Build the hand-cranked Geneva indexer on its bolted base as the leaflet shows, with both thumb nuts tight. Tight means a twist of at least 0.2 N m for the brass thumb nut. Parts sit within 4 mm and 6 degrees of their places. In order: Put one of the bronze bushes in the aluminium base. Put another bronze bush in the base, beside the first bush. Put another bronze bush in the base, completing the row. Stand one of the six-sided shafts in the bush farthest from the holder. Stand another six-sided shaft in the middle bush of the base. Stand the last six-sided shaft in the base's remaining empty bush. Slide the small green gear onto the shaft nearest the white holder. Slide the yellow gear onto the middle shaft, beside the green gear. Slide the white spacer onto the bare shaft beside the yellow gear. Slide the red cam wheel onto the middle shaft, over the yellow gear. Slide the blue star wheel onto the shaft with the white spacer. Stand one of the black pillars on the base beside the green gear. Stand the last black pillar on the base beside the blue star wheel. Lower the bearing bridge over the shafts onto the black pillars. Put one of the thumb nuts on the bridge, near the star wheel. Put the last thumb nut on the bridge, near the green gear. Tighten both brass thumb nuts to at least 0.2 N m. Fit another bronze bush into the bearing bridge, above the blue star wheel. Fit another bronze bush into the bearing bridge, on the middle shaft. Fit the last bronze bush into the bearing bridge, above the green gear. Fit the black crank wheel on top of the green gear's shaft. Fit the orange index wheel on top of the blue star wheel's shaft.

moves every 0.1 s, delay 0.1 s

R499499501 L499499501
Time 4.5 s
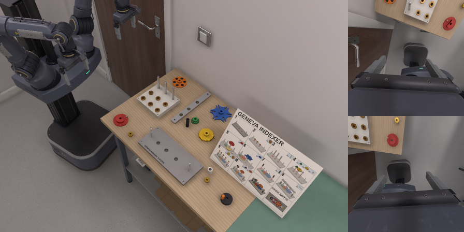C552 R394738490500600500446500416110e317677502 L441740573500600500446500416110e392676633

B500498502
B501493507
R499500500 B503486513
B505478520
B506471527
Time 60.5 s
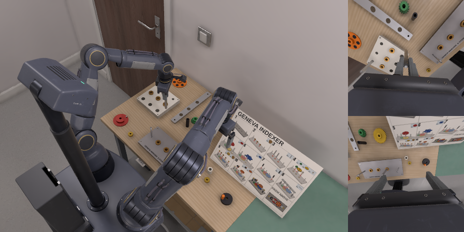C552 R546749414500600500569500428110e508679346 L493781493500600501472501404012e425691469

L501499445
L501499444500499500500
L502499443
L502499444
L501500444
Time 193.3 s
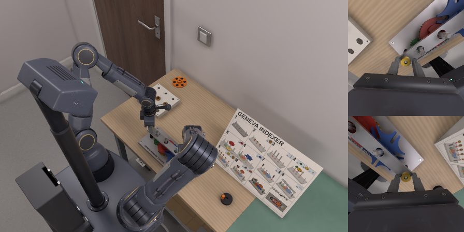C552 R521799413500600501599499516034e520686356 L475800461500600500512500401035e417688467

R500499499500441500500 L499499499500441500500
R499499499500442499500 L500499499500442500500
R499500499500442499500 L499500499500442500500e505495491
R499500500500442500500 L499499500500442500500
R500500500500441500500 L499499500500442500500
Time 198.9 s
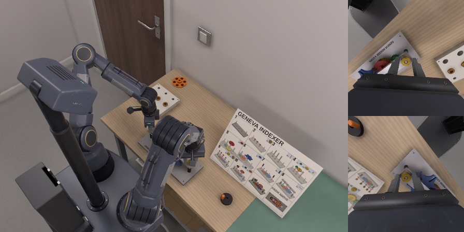C552 R522800413500600500400500493034e500679369 L475800461500600500498500600035e410706487

R499499499500454499500 L500499499500455499500
R500499499500442499500 L500499499500444500500
R500500499500441500500 L499500499500443500500
R500500500500442500500 L499500499500444500500
R500500500500442500500 L499499499500444500500e504490490
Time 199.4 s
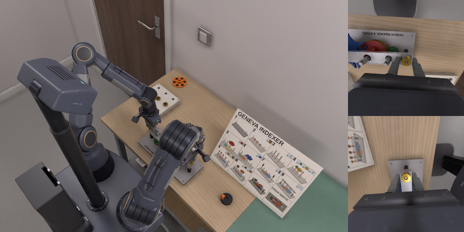C552 R522800413500600500438500422034e505680366 L475800461500600500427500568035e411701483

R499499499500441500500 L500499499500443500500
R499499499500442500500 L500499499500444500500
R499499499500443500500 L500499499501445500500
R500500499500443500500 L499499499500445500500
R500500499500442500500 L499499499500445500500
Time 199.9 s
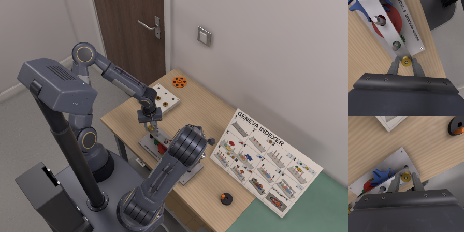C552 R521800413500600500537500407034e512682361 L475800461500600500403500474035e414695476

R499500499500442500500 L499499500500444499500
R499499499500441499500 L500500500500443500500e505493491
R499499499500441499500 L499500499500443500500
R500499500500441500500 L500500499500444500500
R500500500500442500500 L499499499500444500500
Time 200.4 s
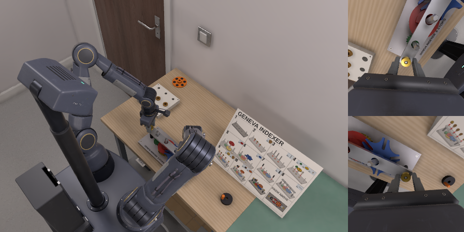C552 R521800413500600501599500486034e518685358 L475800461500600500471500404035e416690471

R500500499500443499500e515508494 L499499499500445500500
R499500499500442499500 L499499499500444500500
R499499499500441500500 L500499499500443500500
R499500499500441500500 L500499500500443499500e504496491
R499499500500442499500 L499499500500444499500
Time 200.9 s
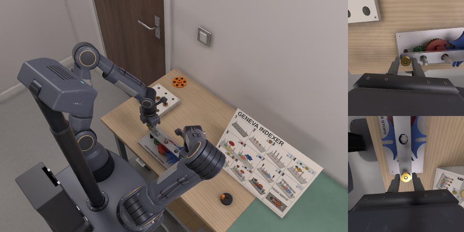C552 R522800413500600501562500578034e525689354 L475800461500600500565500424035e419686464

R499499499500443499500 L499500499500445500500
R499499499500442500500 L500500499500445500500
R500500499500442500500 L500500499500445500500
R500500500500442499500 L499499500500444500500
R499500500500442499500 L499499499500444499500
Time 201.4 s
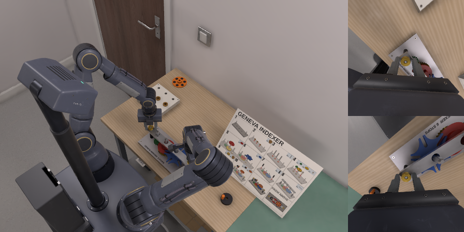C552 R522800413500600501464499593034e531693351 L475800461500600500599500513035e422683458

R499500500500443500500 L499499499500445499500
R499499499500446500466 L499499499500448500466
R499499499500466500500 L499499500500467500500
R499500499500486500500e505506498 L499500500500486500500e501501500
hold
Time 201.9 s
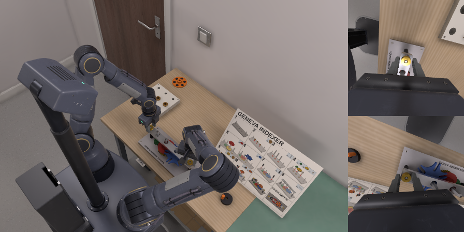C552 R521800413500600500407500537026e535698349 L475800461500600500560500580031e425681452

hold
R500499500500500499500
R500499500500504499500 L499500499500503500500
R500499500500523500500 L499500499500519500500
R500499500500545500500 L499500499500536500500
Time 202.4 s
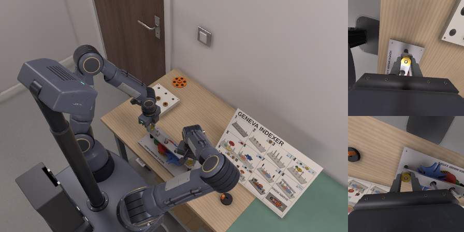C552 R521800413500600500409500540026e536698348 L475800461500600500562500579026e425681453

R500500500500556500500 L499500499500544500500
R500500500500559500500 L500500500500546500500
R500500500500559500500 L500500500500546500500
R500500499500560500500 L500500500500546500500
R500500499500558500500 L500500500500545500500
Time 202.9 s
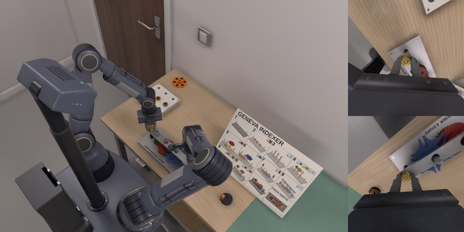C552 R521800413500600500484500599026e530693351 L475800461500600500599500511026e422683457

R500500499500559500500 L500500500500546500500
R500500499500559500500e491493505 L500500500500546500500e495506513
R500500499500558500500 L500500500500546500500
R500500499500558500500 L501500500500546500500
R500500499500558500500 L501500500501546500500
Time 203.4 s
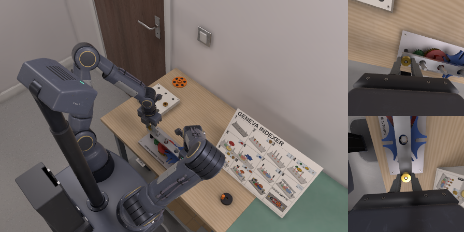C552 R521800413500600500577500563026e525689354 L474800461500600500575500434026e420685463

R500500499500558500500 L501500500501546499500
R500500499500558500500 L501500499500545499500
R500500499500559500500 L501500499500547500500
R500500499500559500500 L501500499500547500500
R500500499500558500500 L501500499500546500500e495509513
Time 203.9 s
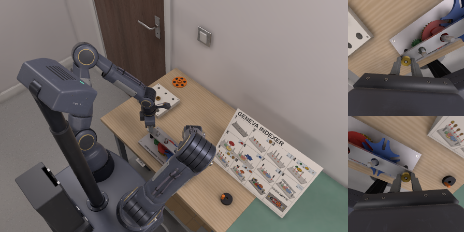C552 R521800413500600500594500465026e518685358 L474800461500600500503500400026e417688467

R500500499500559500500 L501500499500546499500
R500500499500558500500 L501500499500546499500
R500500499500559500500 L501500499500546500500
R500500499501559500500 L501500498500547500500
R499500499501558500500e490496506 L501500498500546500500
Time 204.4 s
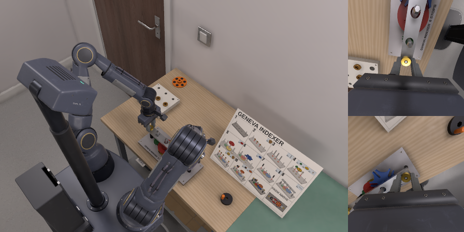C552 R522800413500600500517500401026e512682362 L474800461500600501429500430026e415692473

R499500499501559500500 L501500498500547500500
R499500499501558500500 L501500498500546500500
R499500499501558500500 L500500498499546500500
R500500500501554500500 L500500498499543500500e496512512
R500500500500535500500 L500500498500528500500
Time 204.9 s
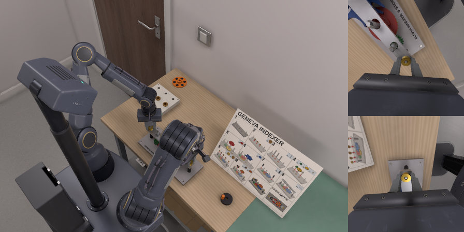C552 R522800413500600500423500436026e505680366 L475800462500600500400500505026e413696477

hold
R500500500501502500500
hold
hold
R500500500500521500500 L500500498500517500500
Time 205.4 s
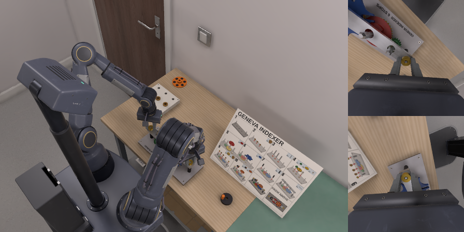C552 R521800413500600500411500454026e503680367 L475800462500600501402500522026e412698479

R500500500500540500510 L500500498500532500510
R500500500500534500508 L500500498500527500508
R500500500501516500500 L500500498500513500500
hold
R499500499500501500500
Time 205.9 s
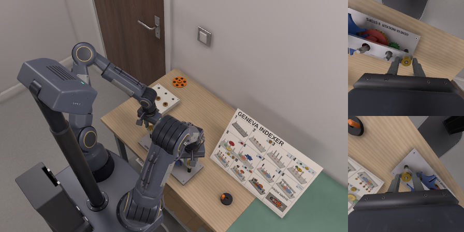C552 R522800413500600501400500493034e500679370 L475800461500600501415500553036e412699481

R499499499
hold
hold
hold
R499500499500483500500
R499500499500466500500
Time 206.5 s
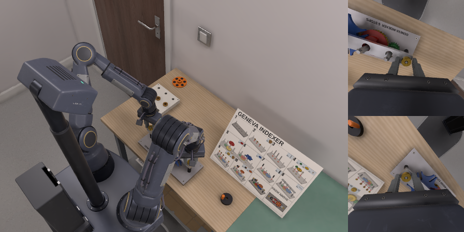C552 R522800413500600500400500492034e500679370 L475800461500600501415500552034e412699481

R500499498500459500500
R500499499500458500500
R500499499500460500500
R500500499500463500466 L499500499500500500466
R500500499500476500500
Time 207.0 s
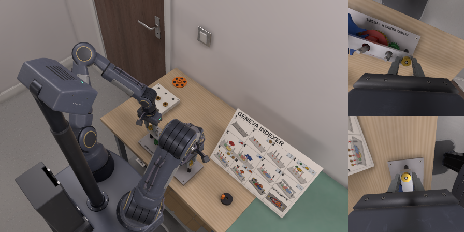C552 R522800413500600500431500428034e505680366 L475800461500600501415500552034e412699481

R499499500500490500500
R499499500
hold
hold
R499499500501503500500 L500499499500503500500
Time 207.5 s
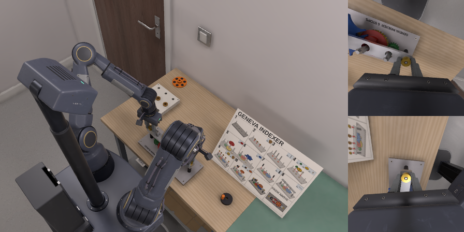C552 R522800413500600500443500418026e506680366 L475800461500600501415500552026e412699481

R499499500501517500500e499500501 L500499499500517500500
R499499500500534500500 L500499499500532500500
R499499500500544500500 L500499499500540500500
R499499500500543500500 L500499499500540500500
R500499500501528500500 L500499499500527500500e498510508
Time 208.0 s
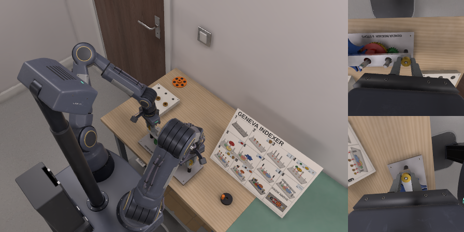C552 R522800413500600500412500452026e504680367 L475800461500600501445500583026e411702483

hold
R500499500
hold
R500499500500504500500 L500499499500504500500
R500499500500518500500 L500499499500519500500
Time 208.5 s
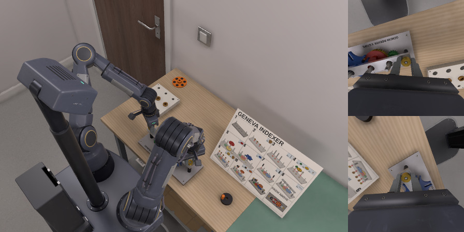C552 R521800413500600500405500468026e502679368 L475800461500600500459500591026e410704485

R500499500500533500500 L500499499500535500500
R500499500500542500500 L500499499500544500500
R500499499500540499500e480499513 L500499499500543500500
R500499499500525499500 L500500499500528500500
R500499499500510499500 L499500499500512500500
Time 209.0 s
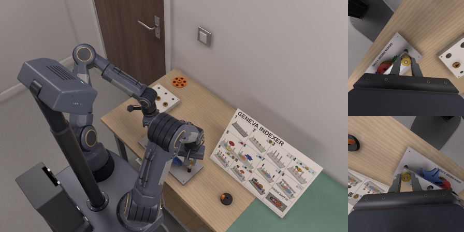C552 R521800413500600500403500524026e497679372 L475800461500600500519500598027e409708488

R500500499501503500500
hold
hold
R500500499500500500510 L500500499500500500510
R500500499500500500508 L499500499500500500508
hold
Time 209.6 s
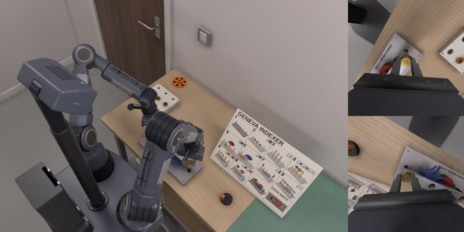C552 R521800413500600500404500528026e495679373 L475800461500600500523500597026e409709488

hold
R499499499500497500500e496500504 L500499499500497500500
R499499499500480500500e497500503 L500499499500479500500
R499499499500461500500 L500499499500458500500
R500500499500451500500 L500499499500447500500
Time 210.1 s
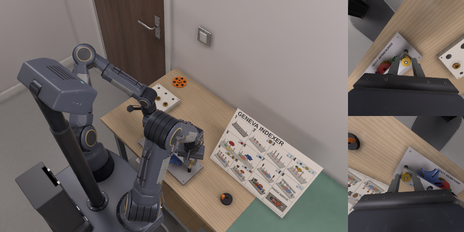C552 R521800413500600500400500509034e494679374 L475801461500600500504500600034e409708488

R501499499500449500500 L500499499500445500500e503488491
R500499499500449500500 L500499499500446500500
R499499499500448500500 L499499499500445500500
R499500499500448500500 L500499499500445500500
R500499499500448500500 L499499499500444500500
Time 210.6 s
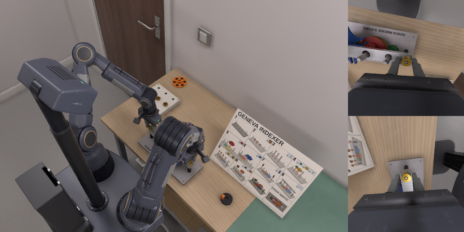C552 R521800413500600500433500426034e501679369 L475800461500600500418500558034e411701482

R500499499500449500500 L500499499500446500500e504490490
R499500499500449500500 L499499499500445500500
R499500499500448500500 L499499499500444500500
R500499499500453500500 L500499499501449500500
R500499499500469500500 L500500499501467500500
